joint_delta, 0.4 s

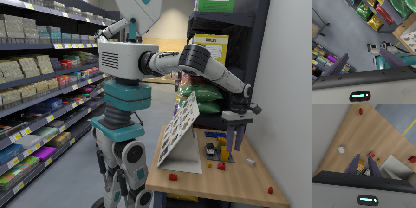R joints 64 115 -88 113 -91 68 -71, 215 -577 95, -2 -5 -100, -93 36 0, 34. L joints 139 66 -91 121 133 -115 65, 270 280 409, 0 0 -100, 0 -100 0, 128. Torso joints 397. Base. Camera -581 -958 520, 63 72 -29, 76 -65 5

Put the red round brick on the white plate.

R515489459336526458145500 B500500500
